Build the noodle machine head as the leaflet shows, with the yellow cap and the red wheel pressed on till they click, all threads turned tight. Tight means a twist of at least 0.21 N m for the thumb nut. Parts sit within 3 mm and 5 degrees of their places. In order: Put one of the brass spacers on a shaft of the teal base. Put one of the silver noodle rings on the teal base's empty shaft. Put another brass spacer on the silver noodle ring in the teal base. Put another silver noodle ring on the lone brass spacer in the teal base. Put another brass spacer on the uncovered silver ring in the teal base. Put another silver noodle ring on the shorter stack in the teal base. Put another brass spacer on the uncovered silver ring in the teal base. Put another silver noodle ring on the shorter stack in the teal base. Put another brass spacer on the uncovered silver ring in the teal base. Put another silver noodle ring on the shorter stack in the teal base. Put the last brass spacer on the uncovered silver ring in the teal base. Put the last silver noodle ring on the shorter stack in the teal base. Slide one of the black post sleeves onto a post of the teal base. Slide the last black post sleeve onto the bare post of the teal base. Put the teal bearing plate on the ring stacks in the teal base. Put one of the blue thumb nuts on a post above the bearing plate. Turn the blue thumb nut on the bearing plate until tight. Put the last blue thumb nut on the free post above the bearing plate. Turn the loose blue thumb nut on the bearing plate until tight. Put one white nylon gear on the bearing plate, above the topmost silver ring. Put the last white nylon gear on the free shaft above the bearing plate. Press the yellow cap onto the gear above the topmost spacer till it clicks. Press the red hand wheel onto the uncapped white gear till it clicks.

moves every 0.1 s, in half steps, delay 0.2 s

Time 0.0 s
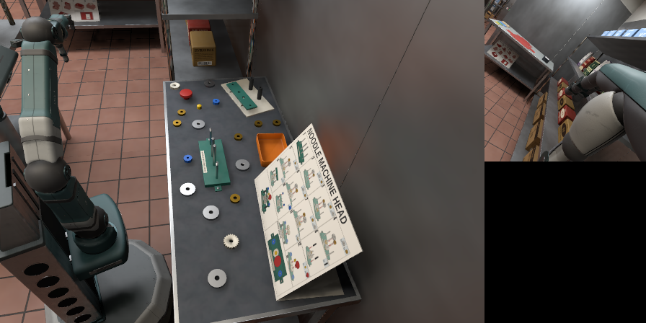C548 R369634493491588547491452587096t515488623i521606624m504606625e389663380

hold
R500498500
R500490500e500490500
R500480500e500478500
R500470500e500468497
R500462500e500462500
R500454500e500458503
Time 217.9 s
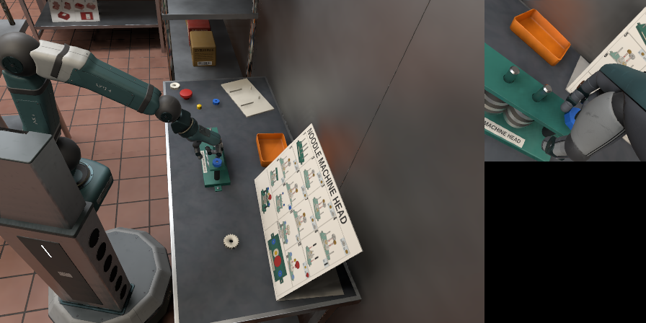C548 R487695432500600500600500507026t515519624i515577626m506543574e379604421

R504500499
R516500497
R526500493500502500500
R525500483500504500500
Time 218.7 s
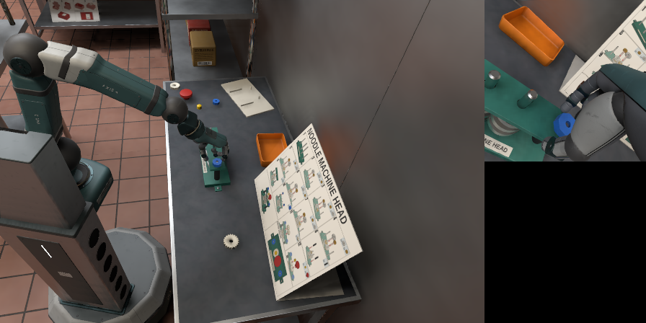C548 R492695429500600500600500504025t515519624i515575626m506543574e383605421

R490500477500506500500i500496499
R490500479i500494499
R487500482500504500500
R483500486i501493499
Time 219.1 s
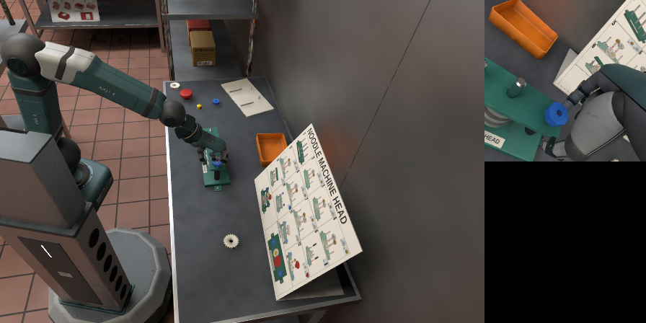C548 R491695425500600500600500500027t515519624i515579626m506543574e382605420

R479500491500502500500i501494499
R477500498i501494500
R478500505500498500500
R482500510
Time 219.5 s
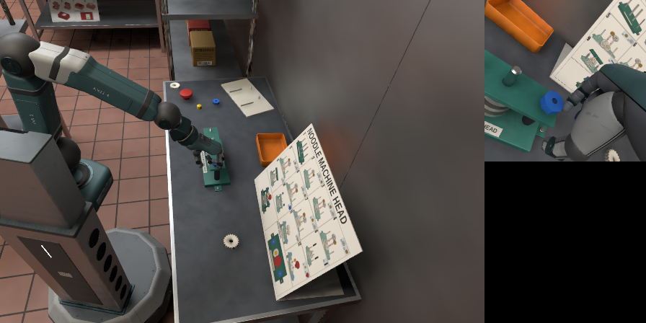C548 R487695422500600500600500498025t515519624i515575625m506543574e379604420

R486500515500496500500
R489500520500494500500
R494500521500494500500i501501500
R501500523500494500500
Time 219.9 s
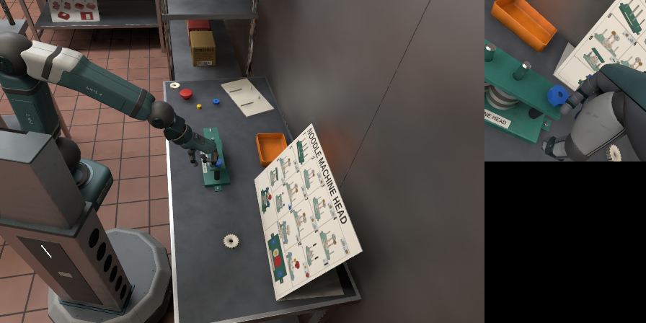C548 R483694424500600500600500500023t515519624i515571625m506543574e375604420

R505500524501494502500i500504500
R510500523501494502500i500505501
R514502522500494500500i499506501
R518502521i499508501
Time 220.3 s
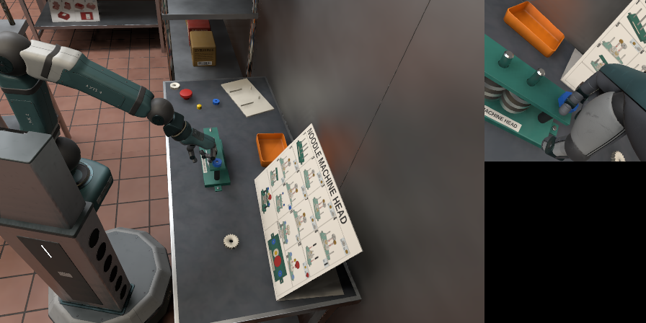C548 R483694428500600500600500504022t515519624i516569625m506543574e374604420

R524502516500498500500i499508501
R529500506
R531500497i499503500
R527500485500504500500i500498499
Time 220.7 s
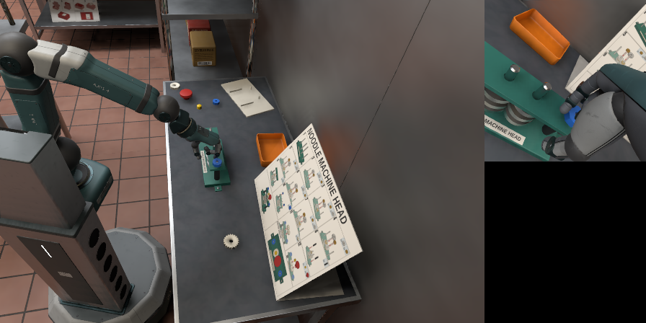C548 R487694432500600500600500507025t515519624i516575626m506543574e378604421

R519500476500506500500
R513500475500506500500t500504500i501495500m500500499
R511502482t500502500i500497500m499500500
R508502491500502500500t500503500m500500499
